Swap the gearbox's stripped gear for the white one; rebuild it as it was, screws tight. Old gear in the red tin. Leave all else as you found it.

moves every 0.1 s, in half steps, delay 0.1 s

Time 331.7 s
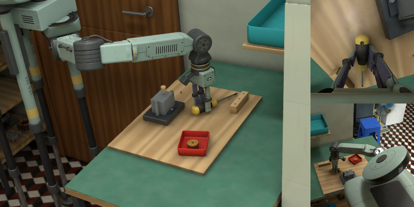C531 R516744638500600500444500583036e430671610

R500500500
hold
hold
hold
R500480500
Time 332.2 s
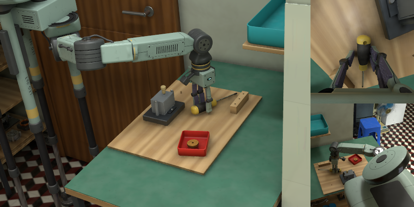C531 R516744638500600500445500583043e430671610

R500458500500500500537e497486502
R500430500e494474506
R500414500e494464510
R500400500e494456515
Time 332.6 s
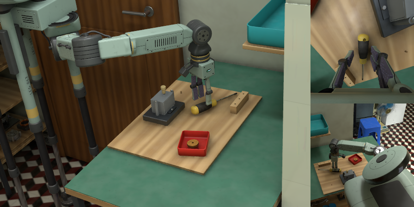C531 R516733638500600500445500583050e430668611

R500396500e495456516
R500400500
R501412502
R501432502
